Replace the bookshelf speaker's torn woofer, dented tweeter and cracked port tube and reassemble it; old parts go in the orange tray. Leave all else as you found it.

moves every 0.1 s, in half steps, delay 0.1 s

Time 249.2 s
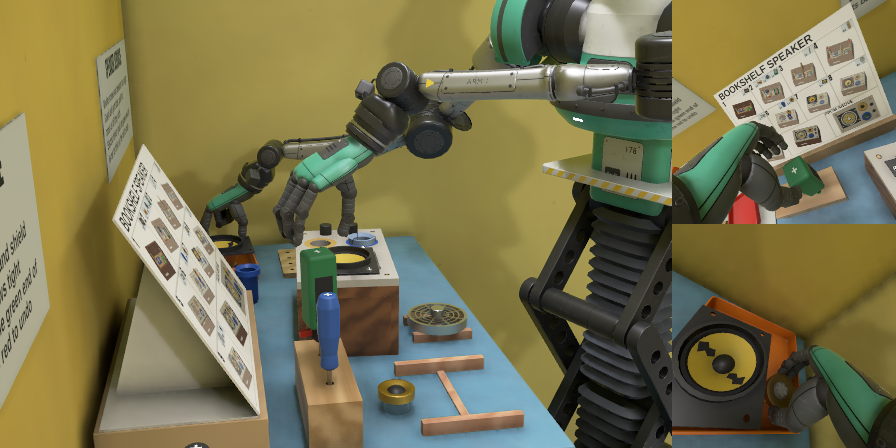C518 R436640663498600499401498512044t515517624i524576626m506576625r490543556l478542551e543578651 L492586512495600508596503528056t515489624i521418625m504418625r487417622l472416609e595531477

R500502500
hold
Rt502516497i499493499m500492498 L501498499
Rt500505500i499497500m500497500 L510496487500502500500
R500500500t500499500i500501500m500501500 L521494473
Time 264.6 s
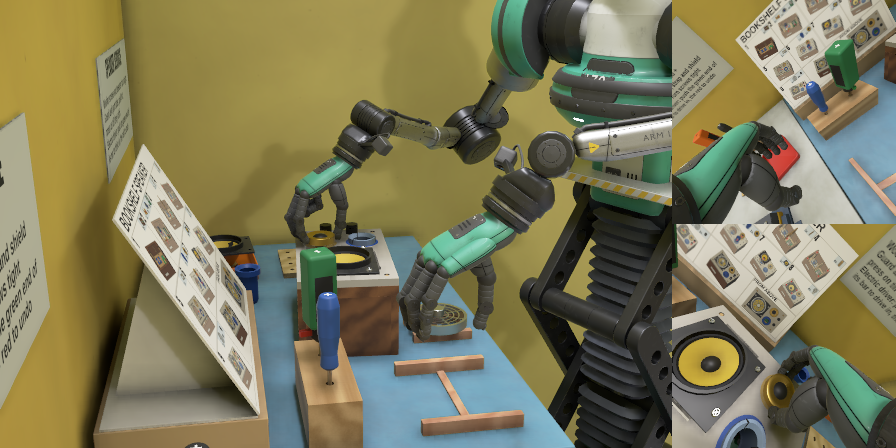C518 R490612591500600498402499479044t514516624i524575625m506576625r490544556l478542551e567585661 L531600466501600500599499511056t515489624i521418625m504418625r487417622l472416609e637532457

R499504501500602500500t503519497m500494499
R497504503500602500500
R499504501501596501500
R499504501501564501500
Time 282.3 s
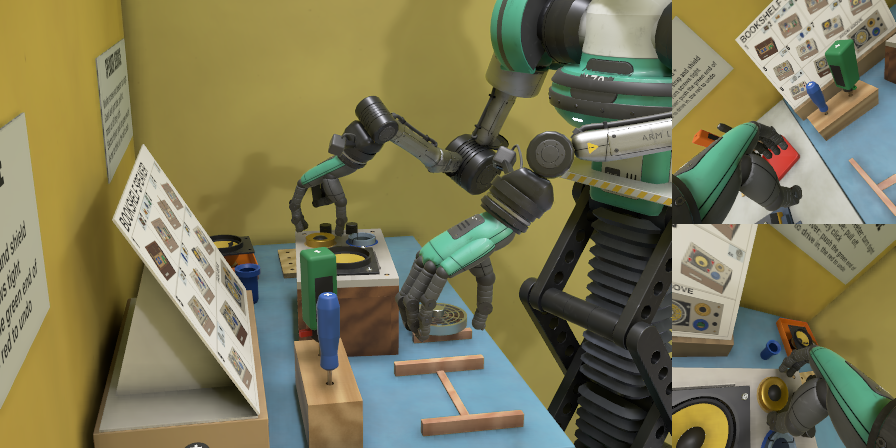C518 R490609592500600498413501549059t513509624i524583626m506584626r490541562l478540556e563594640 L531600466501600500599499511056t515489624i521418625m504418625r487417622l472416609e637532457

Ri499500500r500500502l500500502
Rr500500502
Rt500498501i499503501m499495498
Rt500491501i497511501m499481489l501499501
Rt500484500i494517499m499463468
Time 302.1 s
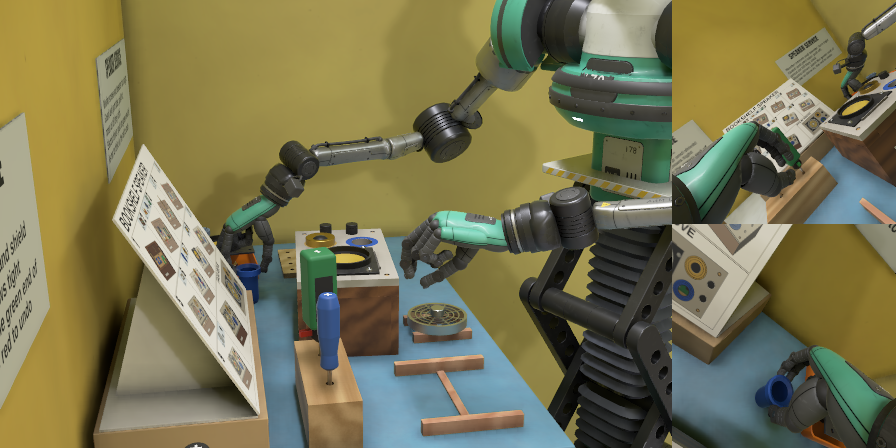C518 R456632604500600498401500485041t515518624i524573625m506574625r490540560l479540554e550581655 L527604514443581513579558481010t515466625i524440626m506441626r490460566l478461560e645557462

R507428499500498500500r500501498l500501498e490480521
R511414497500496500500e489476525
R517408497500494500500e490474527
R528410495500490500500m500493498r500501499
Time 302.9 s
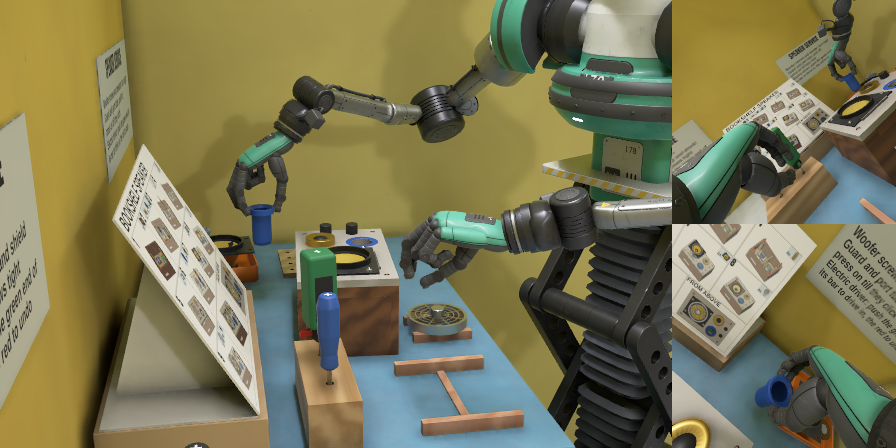C518 R467599601499600498404498471040t515518624i524573626m506574625r490542556l478541551e551571668 L527604514443581513579558481010t515466625i524440626m506441626r490460566l478461560e645557462

R605468478501460499500
R610484475500458500500
R613494475499458499500
R612502477500460497500
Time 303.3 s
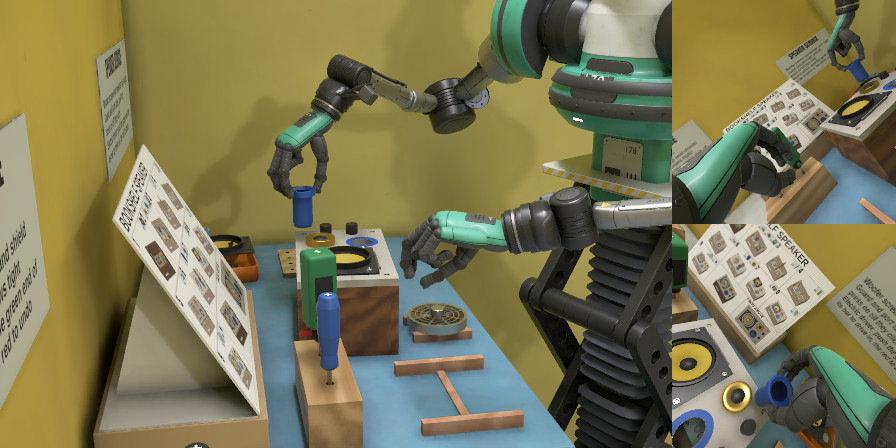C518 R488592597499600499416498447040t516518624i524573626m506574625r490543556l478541551e560571675 L527604514443581513579558481010t515466625i524440626m506441626r490460566l478461560e645557462

R605510478501462499500
R584518482500468500500
R551524489499480499500
R524522496499490499500
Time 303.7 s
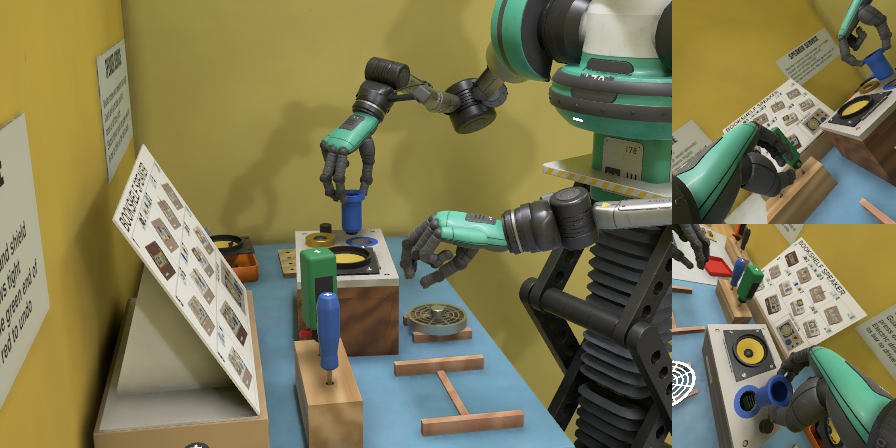C518 R506594593499600499430499429040t516518624i524573626m506574625r490543556l478541551e568571677 L527604514443581513579558481010t515466625i524440626m506441626r490460566l478461560e645557462

R508514500
R501506499t500514498
hold
R500500500
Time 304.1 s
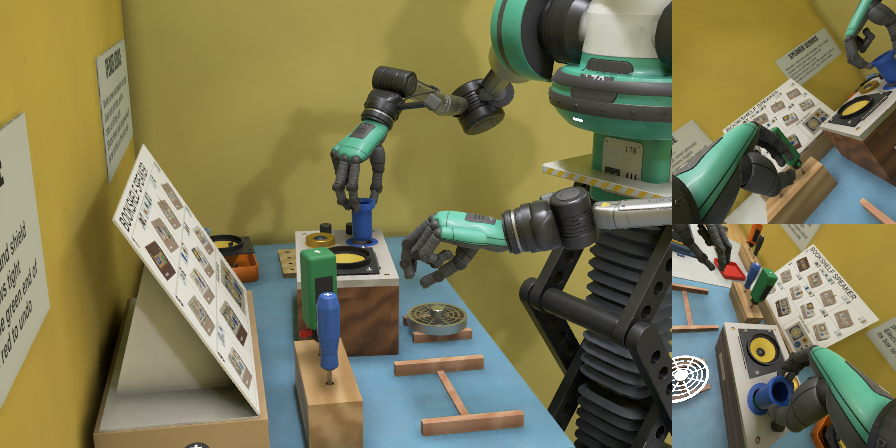C518 R509597592499600499433498426040t516518624i524573626m506574625r490543556l478541551e571572678 L527604514443581513579558481010t515466625i524440626m506441626r490460566l478461560e645557462

hold
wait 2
R500504500500500503500
R501506499500500506500
R501510499
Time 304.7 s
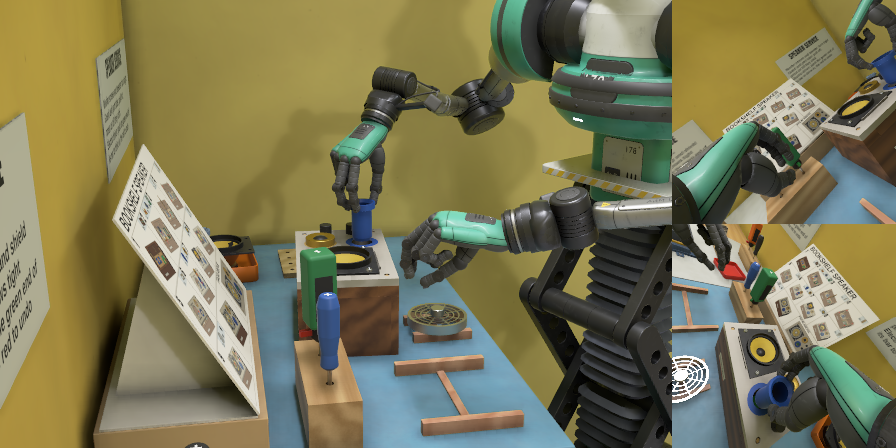C518 R509598592498600499433498426040t516518624i524572626m506574625r490543556l478541551e572572678 L527604514443581513579558481010t515466625i524440626m506441626r490460566l478461560e645557462

R501512499
R500510500
hold
hold
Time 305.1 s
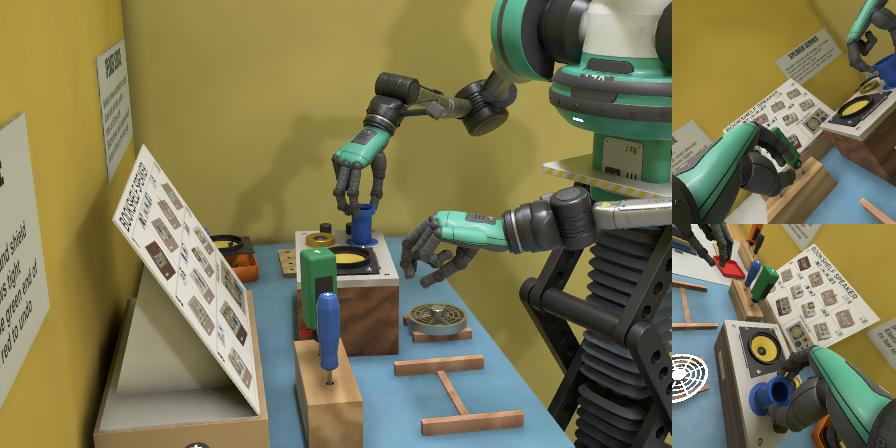C518 R509600592497600499433497426040t516518624i524572626m506574625r490543556l478541551e573572678 L527604514443581513579558481010t515466625i524440626m506441626r490460566l478461560e645557462

hold
R500518500
R500536500t499514498m501493498
R500550500501500499500
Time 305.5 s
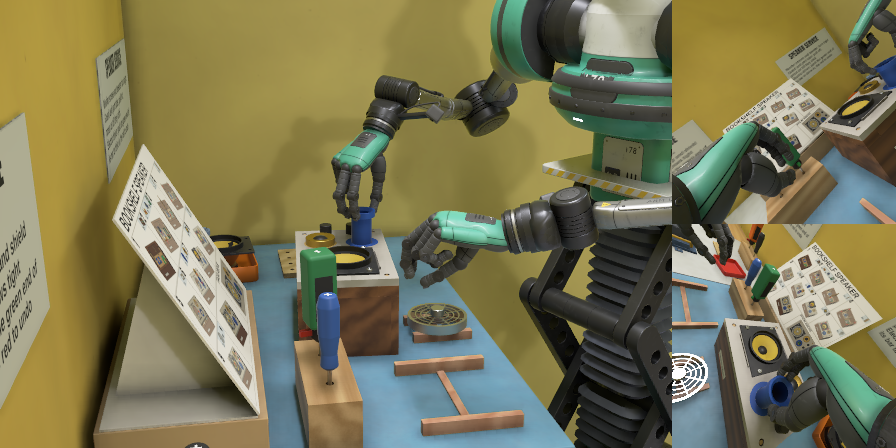C518 R509602592497600499433497426040t516518624i524572625m506574625r490543556l478541551e574573678 L527604514443581513579558481010t515466625i524440626m506441626r490460566l478461560e645557462

R500552500
R500544500
R501532501
R500516500500500500500
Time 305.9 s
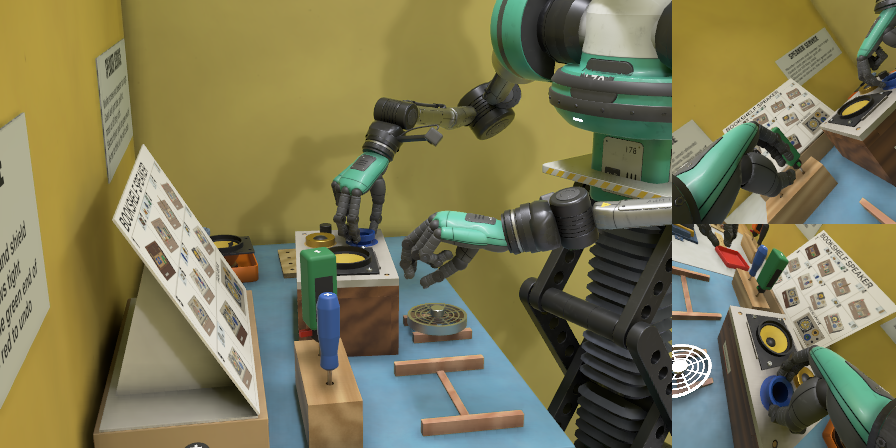C518 R509612592497600499433498426040t515518625i524572625m507574625r490543556l478541551e577574677 L527604514443581513579558481010t515466625i524440626m506441626r490460566l478461560e645557462

hold
hold
Rt502514498
Rt501511498i499495499m500494498
R500502500t500504500i500498500m500498500
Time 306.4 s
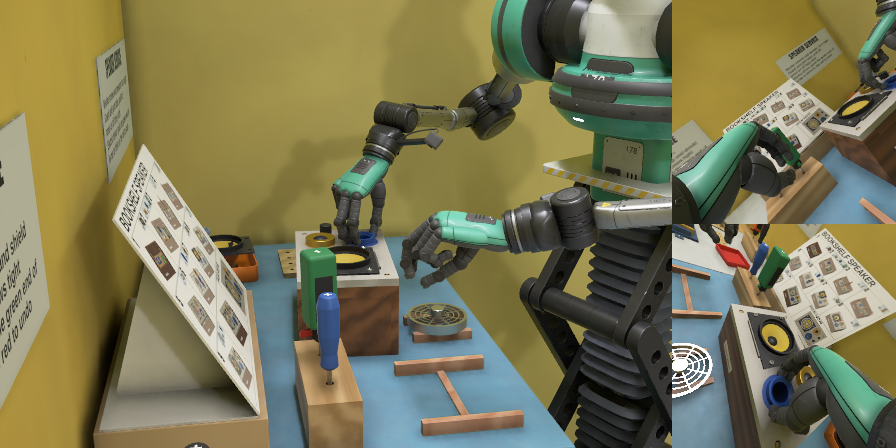C518 R509613592498600499432498426040t515518625i524572625m507574625r490543556l478541551e576574677 L527604514443581513579558481010t515466625i524440626m506441626r490460566l478461560e645557462

R499498501t500499500i500501500m500501500
R499496504500500497500t500499500i500501500m500501500
R499492504t500498500i500502500m500502500
R499486504500500497500t500498500i500502500m500502500
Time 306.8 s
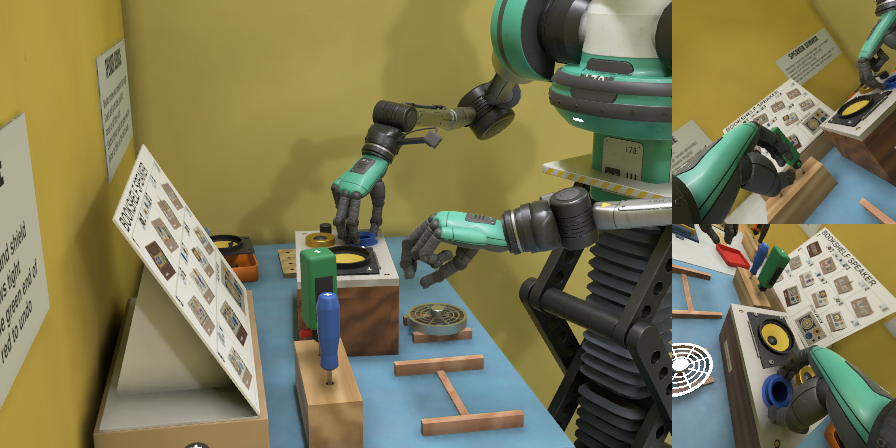C518 R509612592499600500432499426044t515517625i525574626m507576625r490543556l478541551e576574677 L527604514443581513579558481010t515466625i524440626m506441626r490460566l478461560e645557462

R499482501t500497500i500503500m500503500
R500488500m500501500
R500494500t500499500i499503500r500499502l500499502
Rt500501500i499501500r500499504l500499503
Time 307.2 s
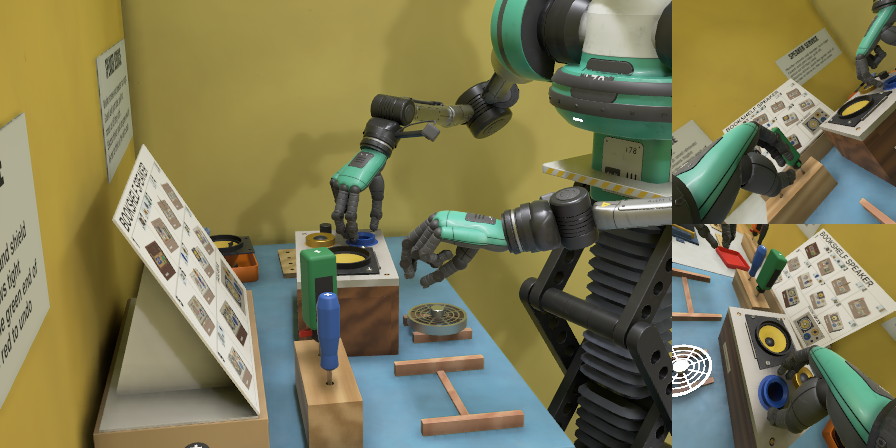C518 R509610593500600500433500426049t515514625i525578626m507579626r490542556l478541551e575573677 L527604514443581513579558481010t515466625i524440626m506441626r490460566l478461560e645557462

hold
Rt500504500i500496500m500497500r500499508l501499507
Rt500505500i500494500m500495500
Rt500505500i500494500m500495500
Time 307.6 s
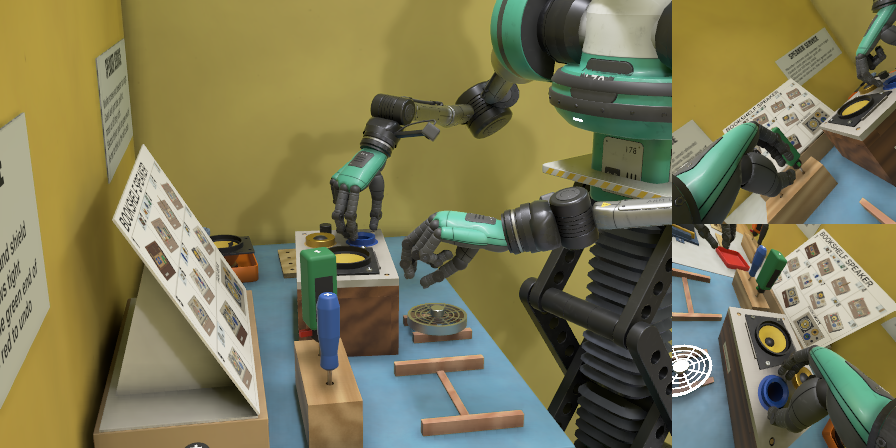C518 R509610593500600500433500426045t515516625i524576626m507577626r490541563l478540557e575573677 L527604514443581513579558481010t515466625i524440626m506441626r490460566l478461560e645557462

Rt500505500i500495500m500494500
Rt500505500
Rt501505499i500496499m500497499
Rt501516496i499492498m499492497r500500498l500500498
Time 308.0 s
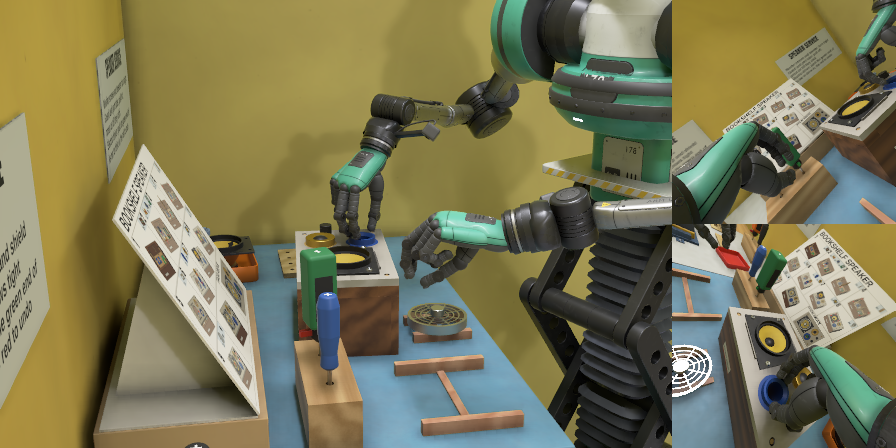C518 R509610593500600500433500426032t515523624i524570626m507570625r490541566l479539560e575573677 L527604514443581513579558481010t515466625i524440626m506441626r490460566l478461560e645557462

Rt500501500i499500500m499500500r500499500l500499500
R500500500i500503501m500502501r500500501
R500506500r500500501l501500501
R500512500
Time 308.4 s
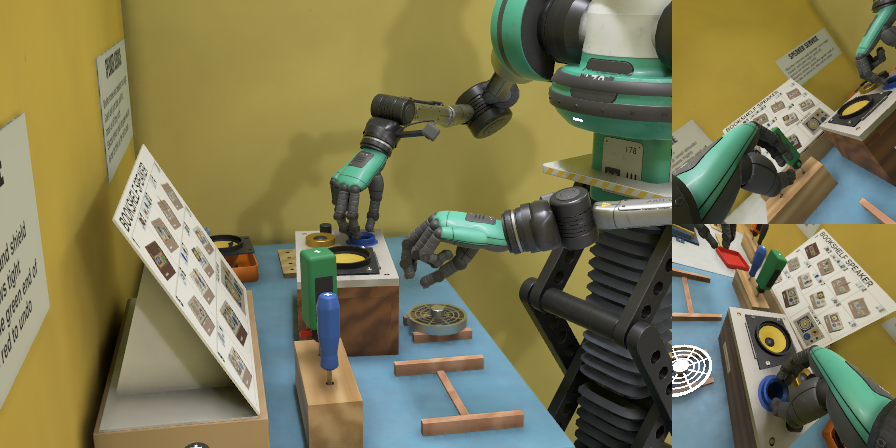C518 R509610593500600500433500426028t515526624i523569626m506569625r490540566l478539559e575573677 L527604514443581513579558481010t515466625i524440626m506441626r490460566l478461560e645557462

R501518501
R501522501t500499500
R503528503
R503532503m500502502
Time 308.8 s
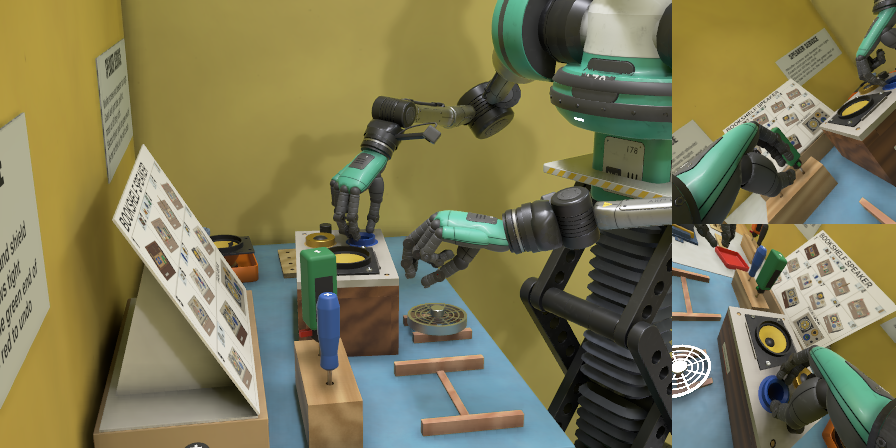C518 R509610592498600499433498426030t515524624i524569625m506568624r490540566l479539560e575574677 L527603514443581513579559481010t515466625i524440626m506441626r490460566l478461560e645557462

R503534503i500501500m500503502
hold
Rm501503503
Ri501500500m501503502
R501528504t501503500i500498500m500502502
R501516504t501502500i500499500
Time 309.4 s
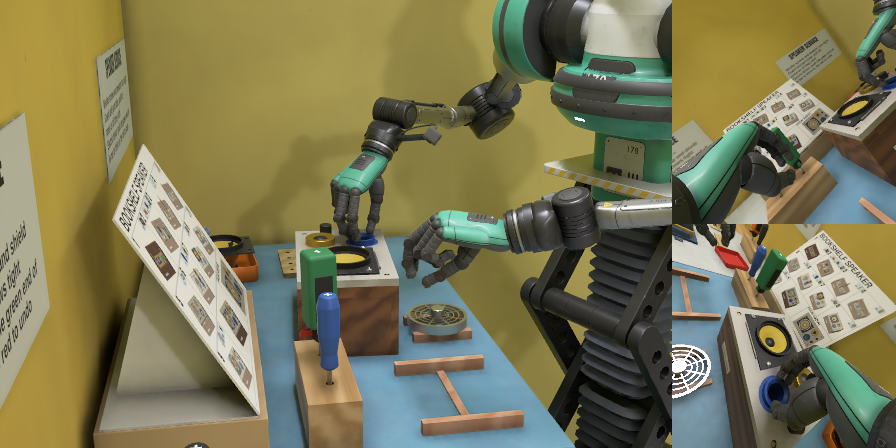C518 R509611592498600499432498426030t514524624i524569625m506568624r490540566l479539560e575574677 L528604514443581513579559481010t515466625i524440626m506441626r490460566l478461560e645557462

R501502504t501499500i500502500m500504501
R500492503t501497500i500504500m500505501
R501486501t500496500i500504500m500505501
hold
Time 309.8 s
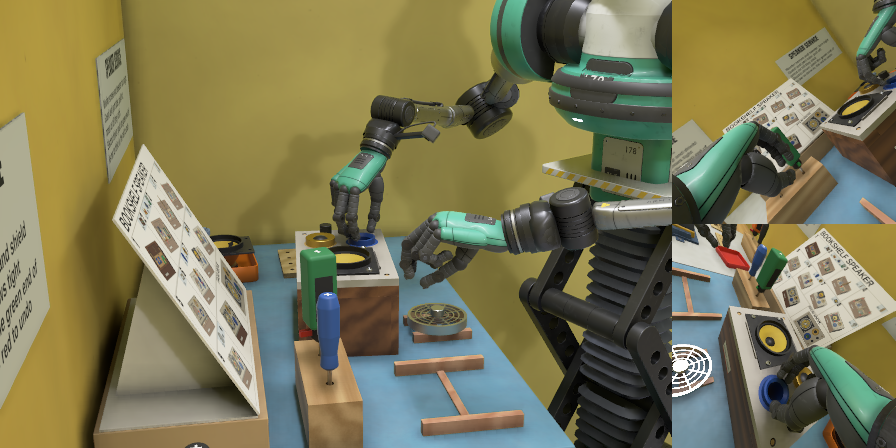C518 R509609593500600500433500426036t515522624i524573625m506573625r490540566l479539560e575573677 L527604514443581513579558481010t515466625i524440626m506441626r490460566l478461560e645557462

hold
R500498500
hold
R500498500t500498500i500502500m500502500 Lt500502500i500498500m500497500
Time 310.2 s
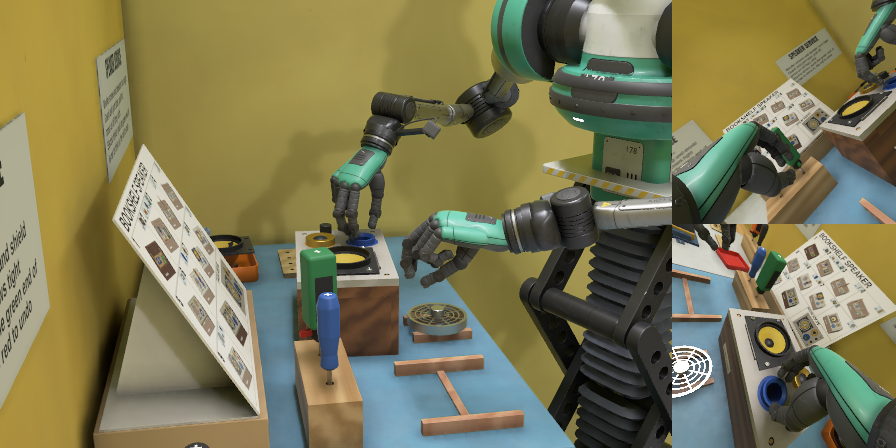C518 R509609593500600500433500426038t515520624i524574625m506574625r490540566l479539560e575573678 L527604514443581513579558481010t515466625i524440626m506441626r490460566l478461560e645557462

R506488497500496500500 Lt500508500i500492500m500492500
R511478492500490500500m500501500 Lt500513500i500487500m500487500
R523480483500480500500 Lt500517500i500484500m500484500
R533490476500472500500 Lt500518500i500483500m500482500
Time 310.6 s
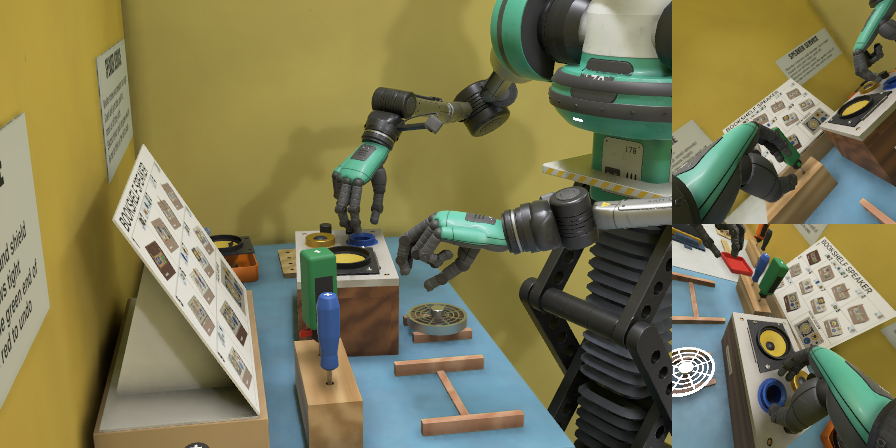C518 R511606591500600500438499422041t515519624i524575625m506575625r490540566l479539560e573572678 L527604514443581513579558481035t515478625i524428626m506428626r490460566l478461560e645557462

R543500472500466500500 Lt500515500i500486500m500485500
R547506468500464500500 Li500491500
R547508468499462499500
R547510468499462499500
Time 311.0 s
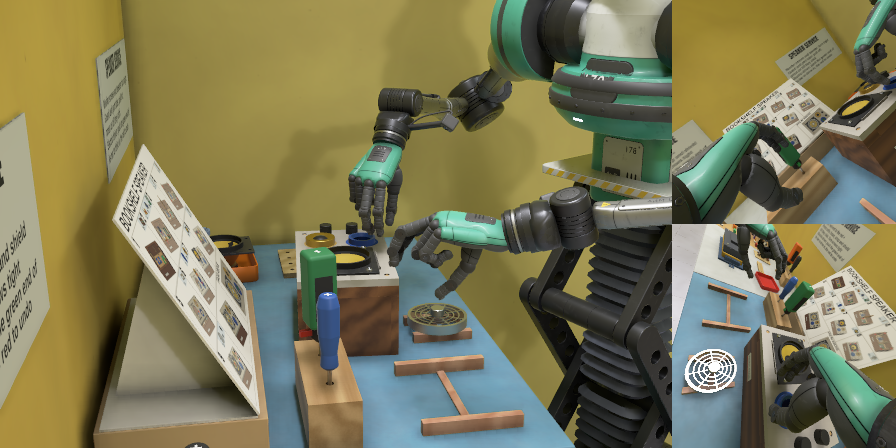C518 R520606584500600499459499409042t515519624i524575625m506575625r490540566l479539560e570569679 L527604514443581513579558481064t515493625i524414626m506413626r490460566l478461560e645557462

R547514468499462499500
R548518466500462500500
R547524468500462500500
R547534468499462499500
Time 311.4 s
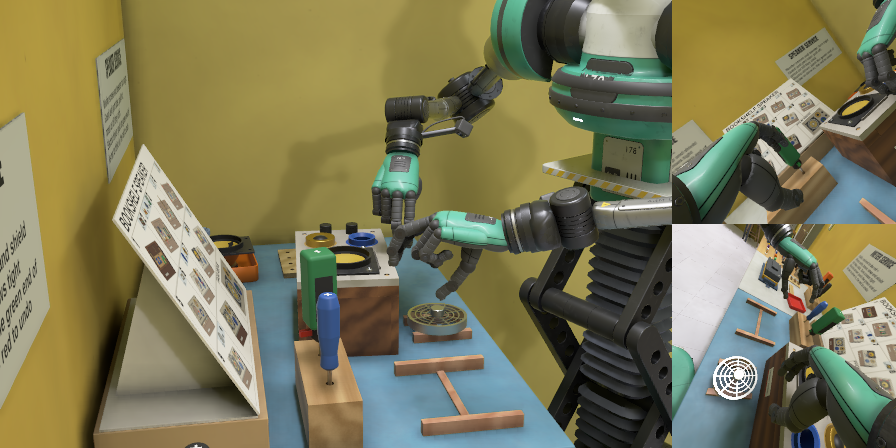C518 R529609578500600500482500402042t515519624i524575625m506575625r490540566l479539560e566568679 L527604514443581513579558481065t515493625i524414626m506413626r490460566l478461560e645557462

R547550468499462499500
R545564469499464499500
R536576476500472500500
R524580485499482501500
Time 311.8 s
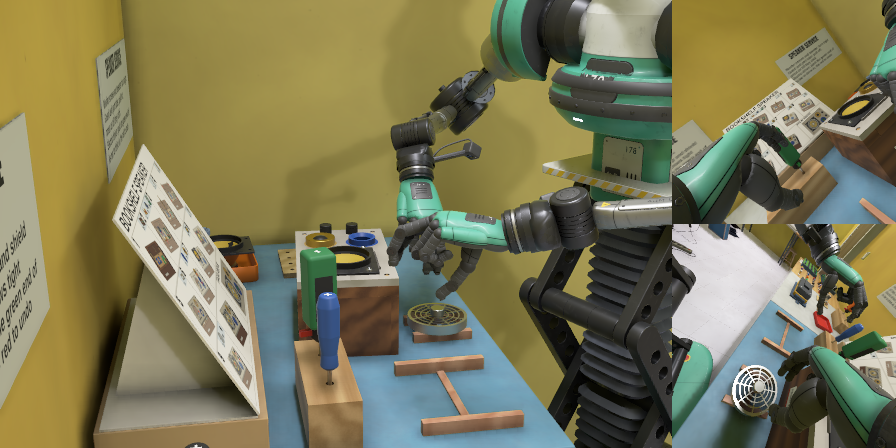C518 R538620572501600499508499400042t515519624i524575625m506575625r490540566l479539560e561571675 L527604514443581513579558481065t515493625i524414626m506413626r490460566l478461560e645557462

R513566493499490501500
R506544497
R500522500
R500510500
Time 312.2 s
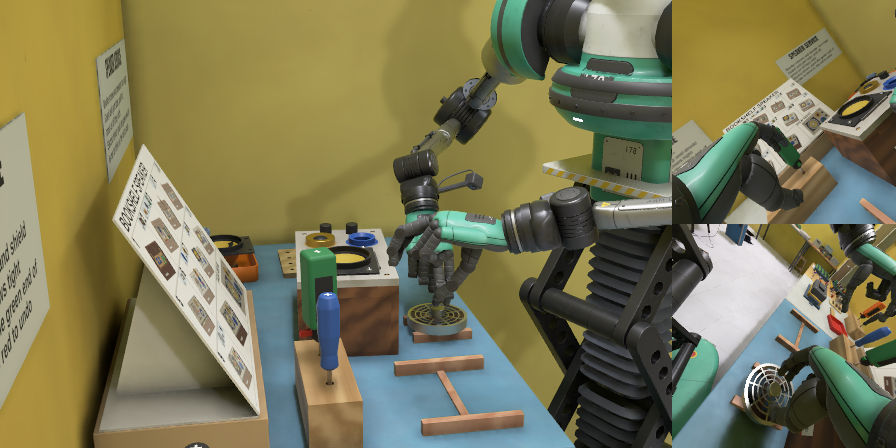C518 R540632570500600499514499401042t515519624i524576625m506575625r490540566l479539560e563575672 L527604514443581513579558481065t515493625i524414626m506413626r490460566l478461560e645557462

hold
hold
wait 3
R500508500i500499500m500499500
R499516499t501514498i499493499m500494499r500500499l500500499
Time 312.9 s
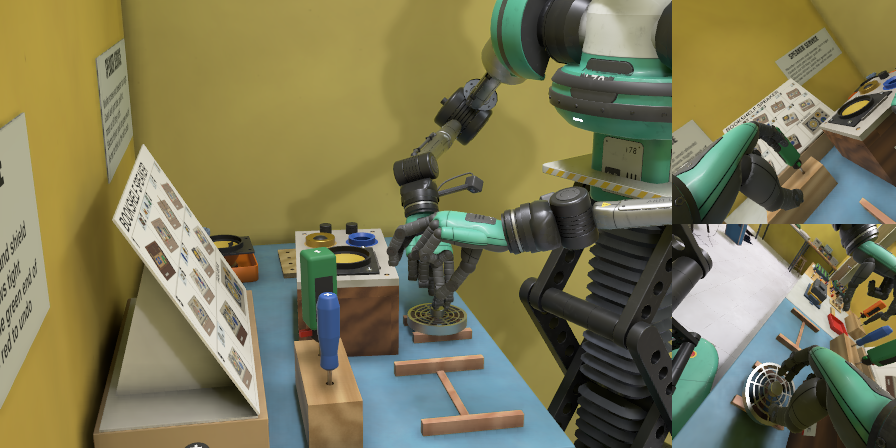C518 R540633570500600498514498401041t515519624i524575625m506575625r490540566l479539560e563576671 L527604514443581513579558481065t515493625i524414626m506413626r490460566l478461560e645557462

R499520499t500502500i500498500m500498500r501500500l500499500
R500518500t501509499i500495499m500496499r500500499l500500499
R500512500t502524493i499487497m500487496r500500498l500501498
Rt500504500i500498500m500497500r499500500l500501500
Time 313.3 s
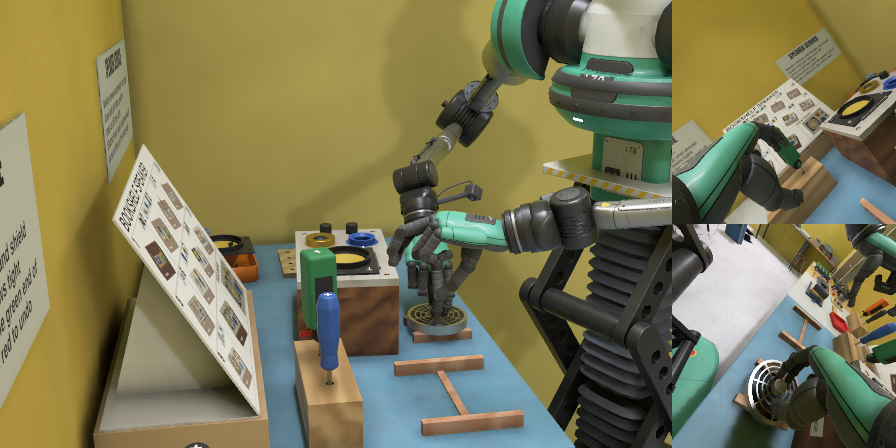C518 R540637570500600498514498401028t516527623i523570625m506571624r490540565l479539559e564577671 L527604514443581513579558481065t515493625i524414626m506413626r490460566l478461560e645557462

R500500500t499490502i500504501m500504502r500500501l500500501
Rt499485503i501506502
R500500500501500499500t499490502m500504501
Rt500497500i500501500m500501500
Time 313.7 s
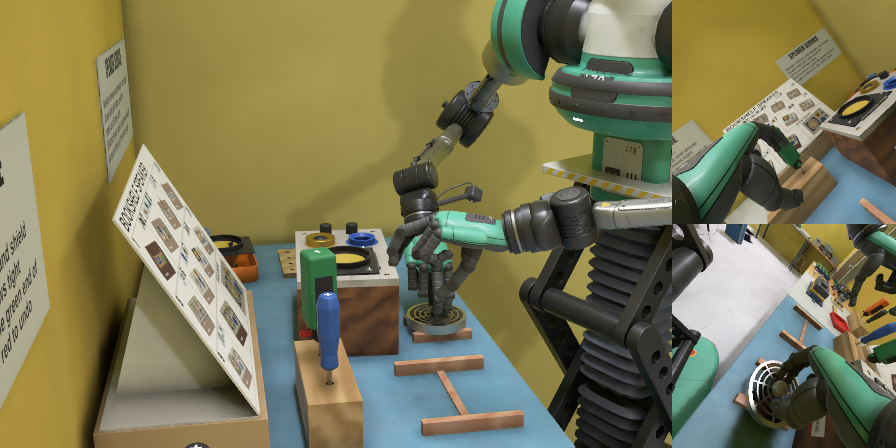C518 R540637570500600499514499401035t515522625i524572626m506572625r490540566l478539559e564577670 L527604514443581513579558481065t515493625i524414626m506413626r490460566l478461560e645557462

Rt500507500i500494500m500494500
Rm500489500
Ri500494500m500495500
Rt500505500i500494500m500495500
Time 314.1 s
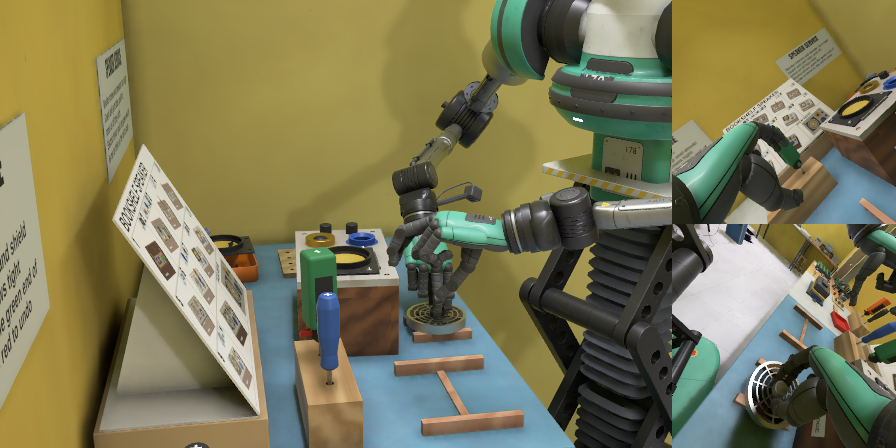C518 R540637570501600499514499401023t515527625i524567626m506564626r490540566l478539559e564577670 L527604514443581513579558481065t515493625i524414626m506413626r490460566l478461560e645557462

Rt500500499i500498500m500499500
Rt501512497i499493498m500492498r500500499l501500499
Rt503525490i498488495m499487494r500500497l501500497
Rt504534485i497483493m499483491
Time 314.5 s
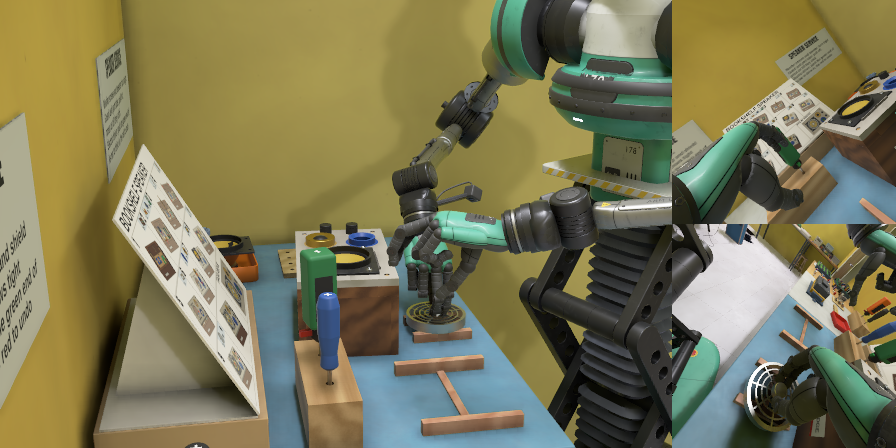C518 R540637570501600499514499401015t515531624i524561625m506562625r490540565l479539558e564577670 L527604514443581513579558481065t515493625i524414626m506413626r490460566l478461560e645557462

Rt503531486i498485494m499484492r500500497l501500497
Rt503530487r500500497l501500498
Rt503528488i498486495l500500498
Rt502525490i497488496m500486493r500500497l500500498
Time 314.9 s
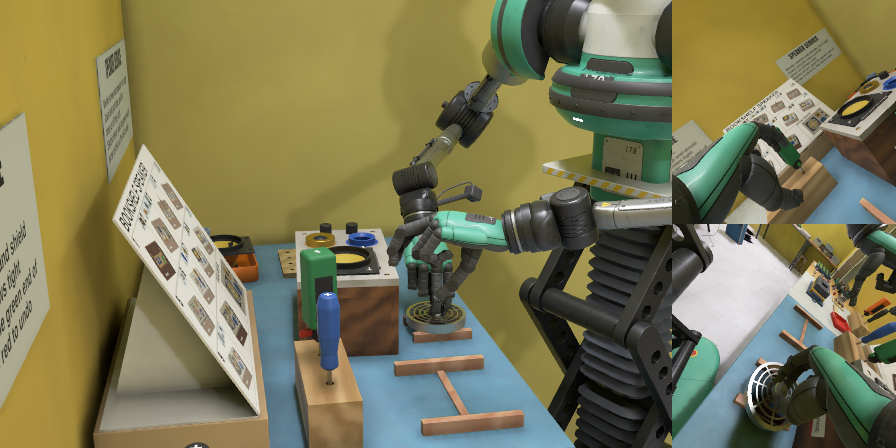C518 R540637570501600499514499401013t515533623i524560625m505562625r490540561l479539555e564577670 L527604514443581513579558481065t515493625i524414626m506413626r490460566l478461560e645557462

Rt502521492i498490497m501488495l500500498
Rt501518494i498492498m501489496r500501497l500501498
Rt501516495i498493498m500491496l500501498
Rt500513496i498494498m500492496
R499502501t500511497i499495498m500493497r499501499l500501499
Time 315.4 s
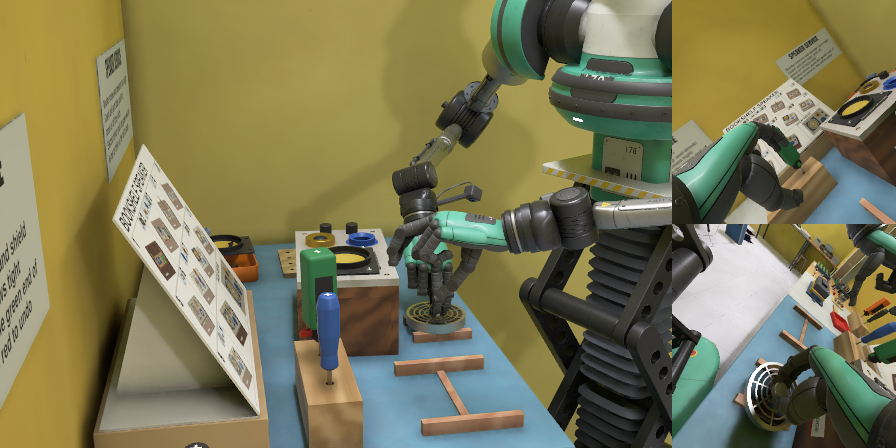C518 R540637570501600499514499401014t516532624i524561625m506562626r490541558l479540552e564577670 L527604514443581513579558481065t515493625i524414626m506413626r490460566l478461560e645557462

Rt500510497i499496498
R500500500t500513496i499495498m500492497r500501499l500501499
Rt500517495i499493498m499491496r500501499
R500496500t501520493i499491497m499489495
R500480500t501519494i499492498r500501499e503498503
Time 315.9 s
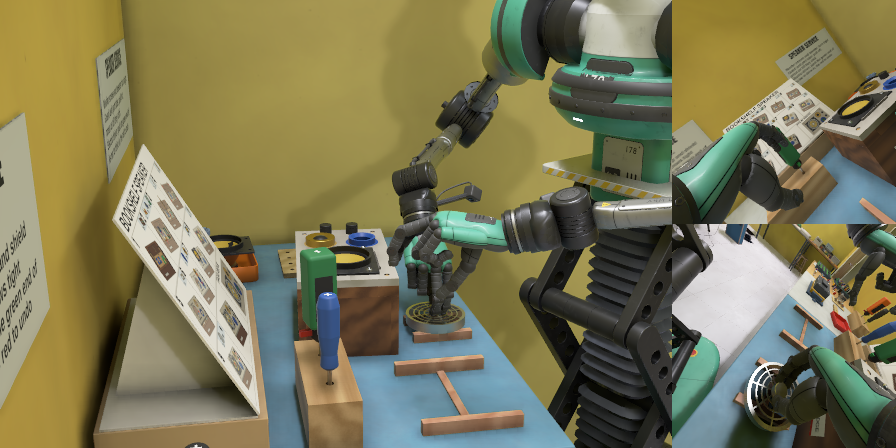C518 R540637570501600499514499401015t515531624i524561625m506562625r490542556l478541551e564577670 L527604514443581513579558481065t515493625i524414626m506413626r490460566l478461560e645557462

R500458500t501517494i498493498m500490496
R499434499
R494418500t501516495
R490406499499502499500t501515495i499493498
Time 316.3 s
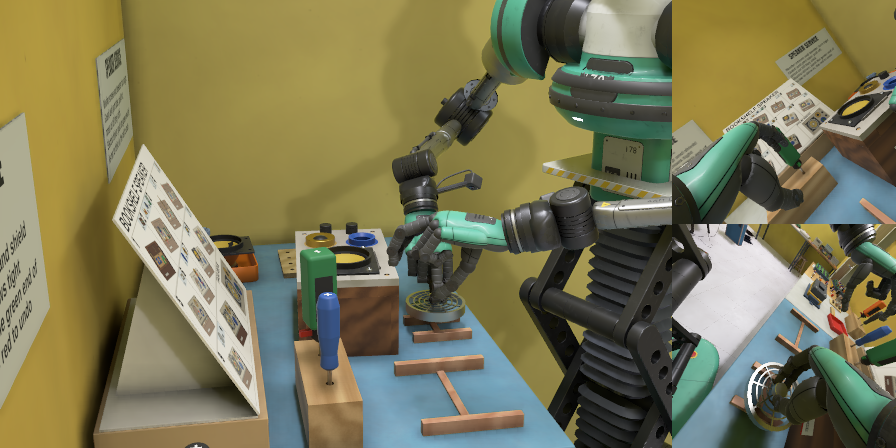C518 R539628570500600499514499401014t515532624i523561625m506562625r490543556l478542551e561574672 L527604514443581513579558481065t515493625i524414626m506413626r490460566l478461560e645557462

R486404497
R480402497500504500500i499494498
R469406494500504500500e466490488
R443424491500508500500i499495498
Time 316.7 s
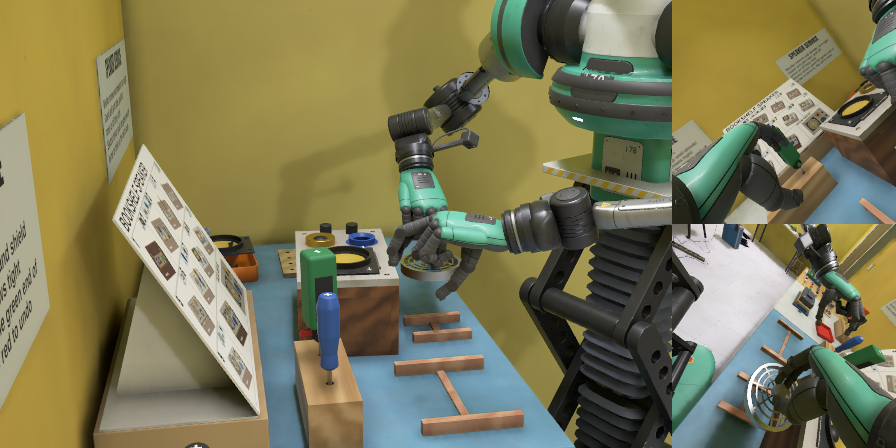C518 R537611570500600498513498401014t515532624i524560625m506562625r490543556l478542551e557570673 L527604514443581513579558481065t515493625i524414626m506413626r490460566l478461560e645557462

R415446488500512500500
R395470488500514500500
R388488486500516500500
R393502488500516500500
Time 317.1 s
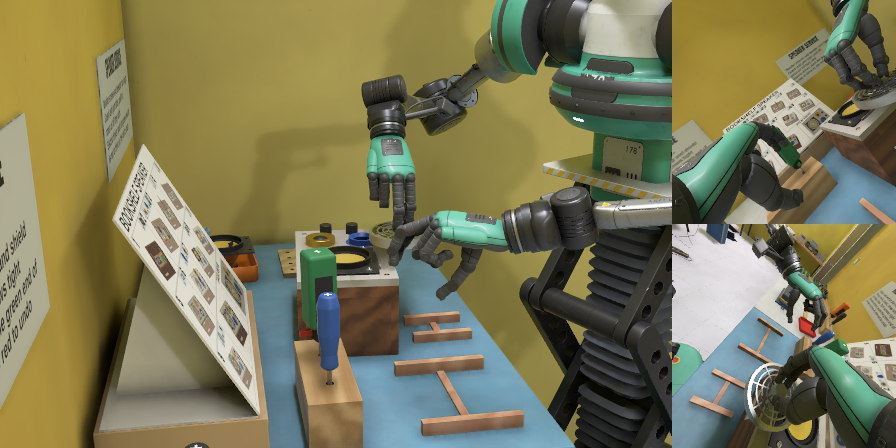C518 R519599568501600498505498400014t515532624i524560625m506562625r490543556l478542551e547571665 L527604514443581513579558481065t515493625i524414626m506413626r490460566l478461560e645557462

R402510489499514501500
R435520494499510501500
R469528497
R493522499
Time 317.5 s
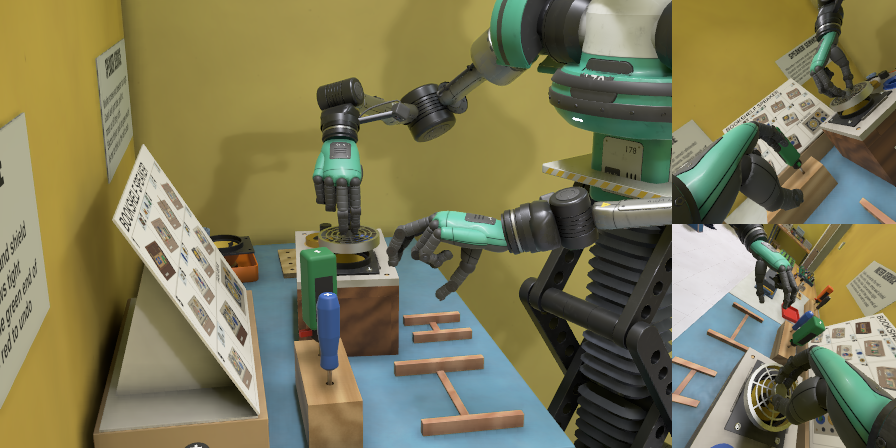C518 R503600566501600498496498400014t515532624i524560625m506562625r490543556l478542551e543572660 L527604514443581513579558481065t515493625i524414626m506413626r490460566l478461560e645557462

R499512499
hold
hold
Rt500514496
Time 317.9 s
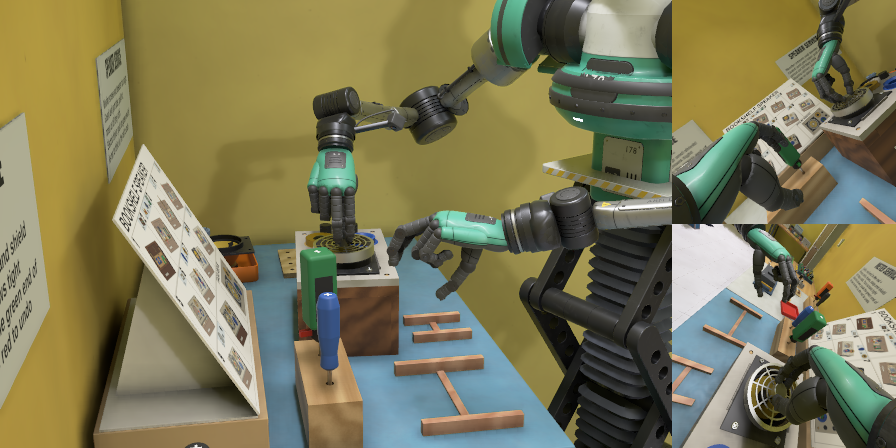C518 R501604566500600498496498400014t515532624i524560625m506562625r490543556l478542551e544573659 L527604514443581513579558481065t515493625i524414626m506413626r490460566l478461560e645557462

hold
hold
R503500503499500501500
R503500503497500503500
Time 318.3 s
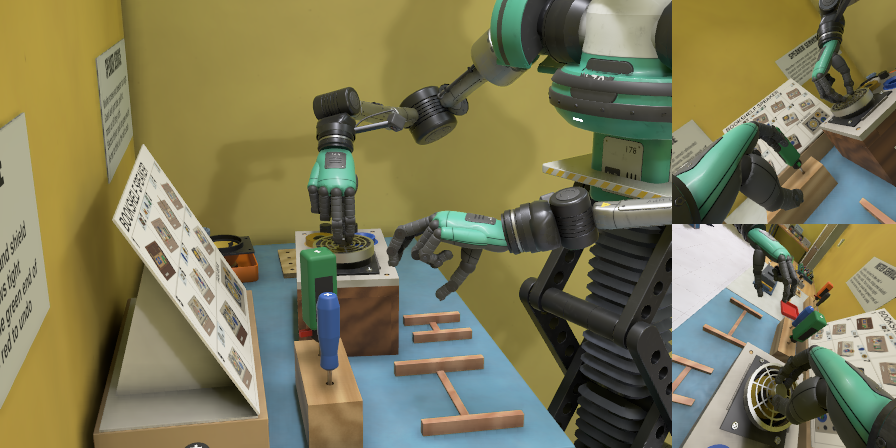C518 R501604566500600498496498400014t515532624i523560625m506562625r490543556l478542551e544573659 L527604514443581513579558481065t515493625i524414626m506413626r490460566l478461560e645557462

R503504503
R501508501
R500516500
R501518499
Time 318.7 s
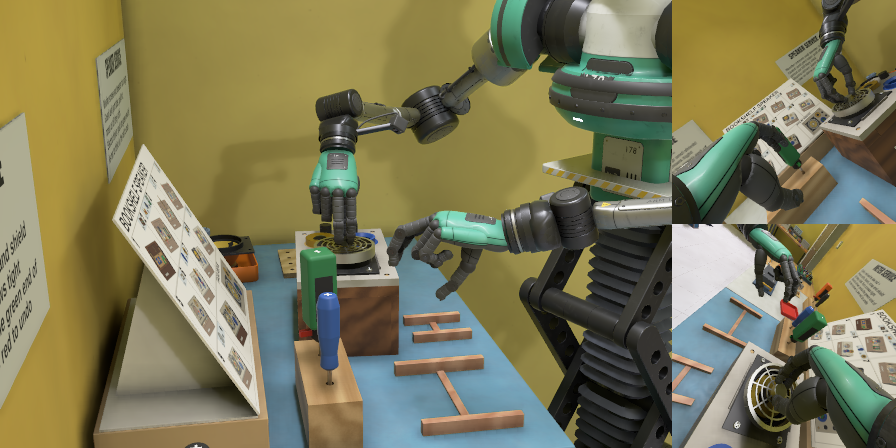C518 R502605566499600496496496400014t515532624i523560625m506562625r490543556l478542551e545573661 L527604514443581513579558481065t515493625i524414626m506413626r490460566l478461560e645557462

R501512499
R500504500
Rt499515495i499496499
hold
R500504500t500518494i499494498m500489495
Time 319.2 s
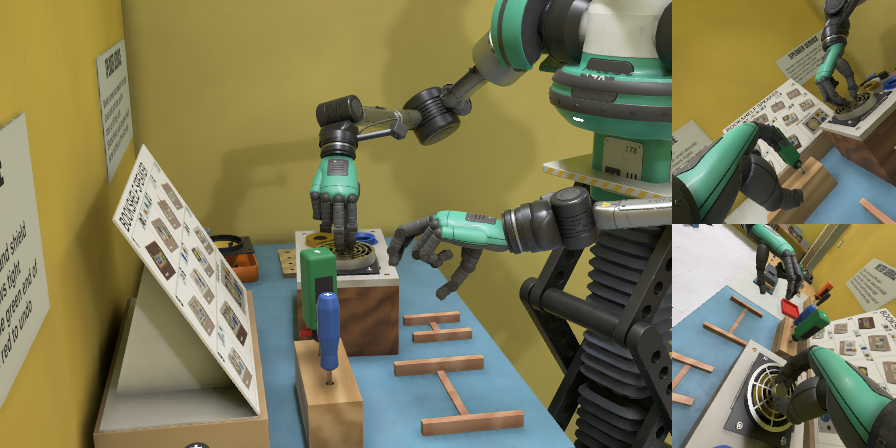C518 R502607566499600496496496400014t515532624i523560625m506562625r490543556l478542551e545573660 L527604514443581513579558481065t515493625i524414626m506413626r490460566l478461560e645557462

R500508500t501522492i499492498m500487494
R500514500t501523491i499491497
R500518500
R501522501i498493497
R500528503
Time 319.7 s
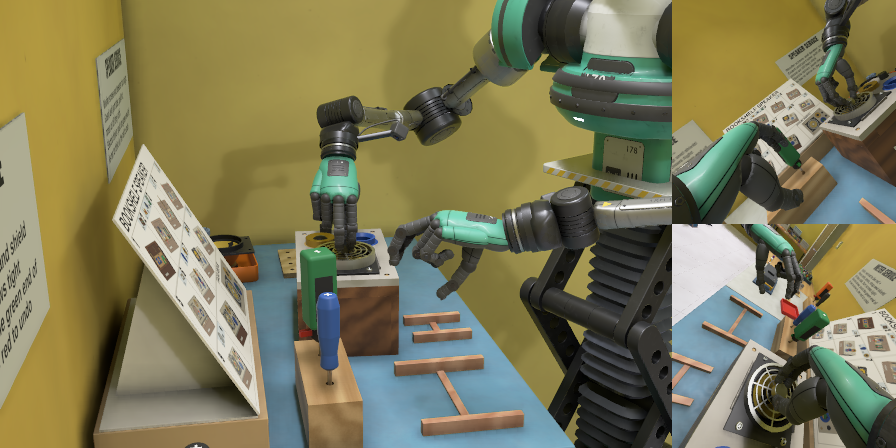C518 R502607566498600496496495400013t515532624i524559624m506561625r490543556l478542551e546574660 L527603514443581513579559481065t515493625i524414626m506413626r490460566l478461560e645557462

R500532503t503523492i498491497m499488495
hold
hold
hold
R499524501
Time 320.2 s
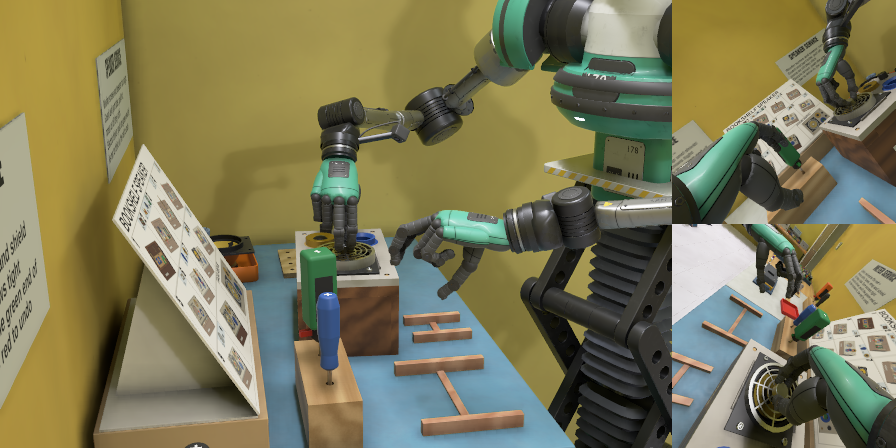C518 R502608566498600495496495400013t515532623i523559624m505562625r490543556l478542551e546574661 L528603514443581513579559481065t515493625i524414626m506413626r490460566l478461560e645557462

R499518501
R499512501
R499508501
R499502501
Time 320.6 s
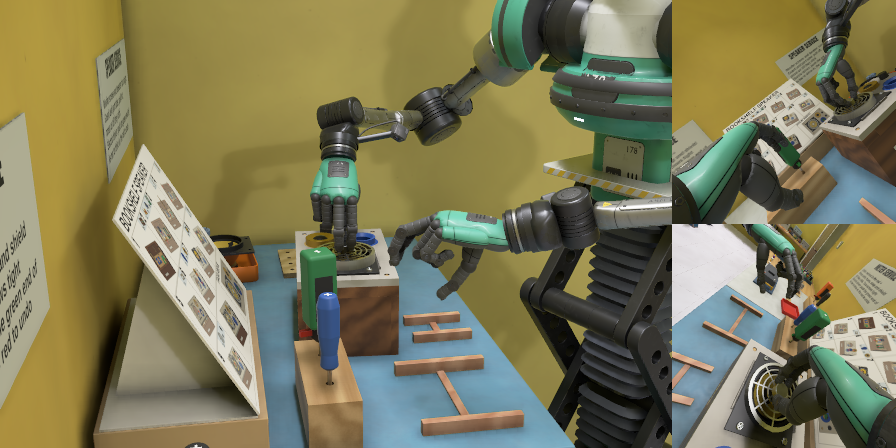C518 R502607566499600496496496400013t515532623i524560624m505562625r490543556l478542551e546574660 L527604514443581513579558481065t515493625i524414626m506413626r490460566l478461560e645557462

R500498500
hold
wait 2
R500496500
R500494500
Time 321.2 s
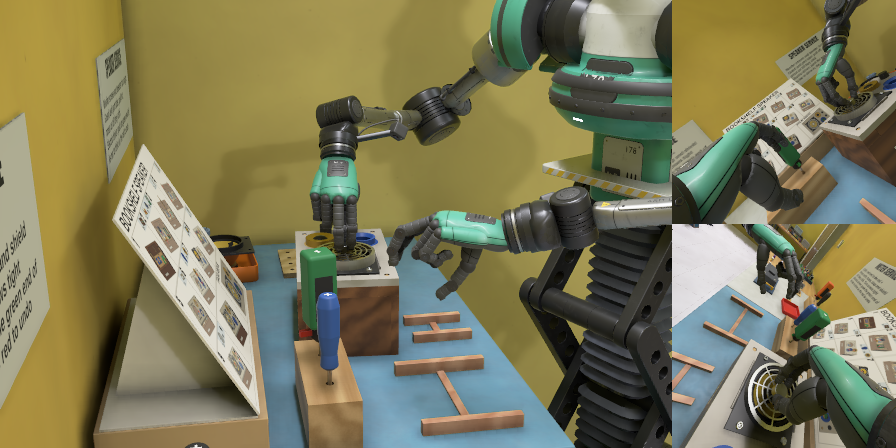C518 R502607566499600496496496400013t515533624i524560625m505562625r490543556l478542551e545573660 L527604514443581513579558481065t515493625i524414626m506413626r490460566l478461560e645557462

hold
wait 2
R500494500t501511496i499495498m500493497
R500492500t500499500i500499500m500499500
Ri500501500m500501500
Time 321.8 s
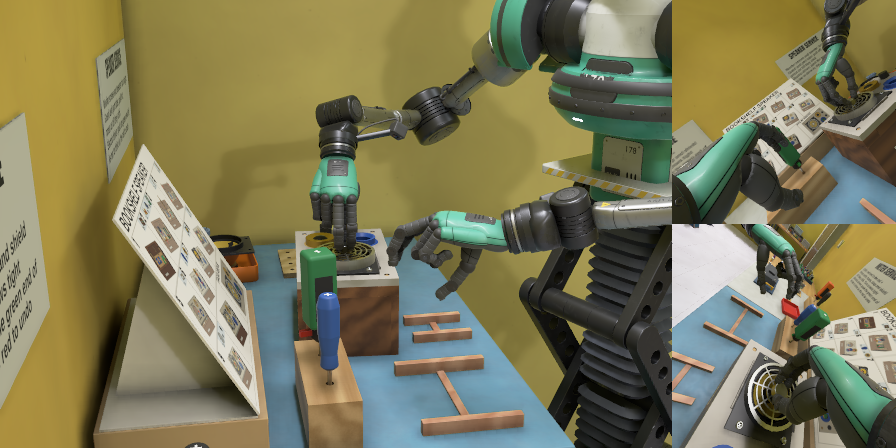C518 R502607566499600496496496400014t515532624i524560625m505562625r490543556l478542551e545573660 L527604514443581513579558481065t515493625i524414626m506413626r490460566l478461560e645557462

R500490500t500499500i500502500m500502500
R501486501t500498500i500503500m500503500
R501474504t500496500i500504500m500504500r500499501l500499501
R500458520500502500500t500491500i500510500m500509499r500499502
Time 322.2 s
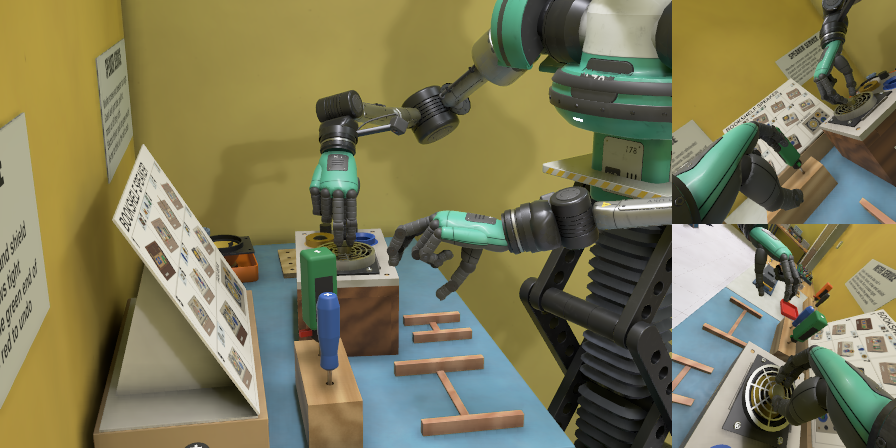C518 R502604566499600496496496400019t515530624i524563625m505565626r490543556l478541551e545573661 L527604514443581513579558481065t515493625i524414626m506413626r490460566l478461560e645557462

R498444538501506499500t500486500i500514500m501513499r500499505l500499504
R498440558501508499500t500483500i500518500m501516500r500499504l501499504e510470541
R498440569501508499500t500485500i500515500m501514500r500499507l501499506
R498446569501510499500t500490500
